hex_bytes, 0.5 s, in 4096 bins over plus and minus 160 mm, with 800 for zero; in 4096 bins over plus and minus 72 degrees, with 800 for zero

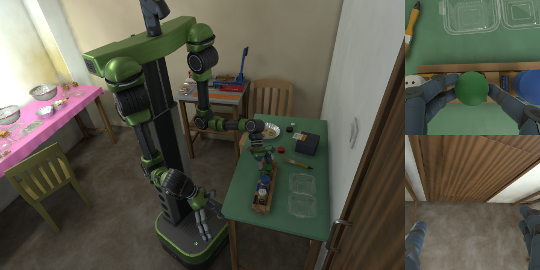R -51 850 551, 44 72 -54, -36 -41 -84, 126, tips 0 -75 146, 12 74 147, -12 74 147. L 227 984 956, 36 93 -11, -44 7 -89, 36, tips 0 27 145, 12 -26 146, -12 -25 146. Base. Camera 1091, -7 61 79, 99 11 0

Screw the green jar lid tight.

8047FD8038008008000008008008008008008008008008007F27E97FA6C4836B03D64800800800800800800800800800800800800
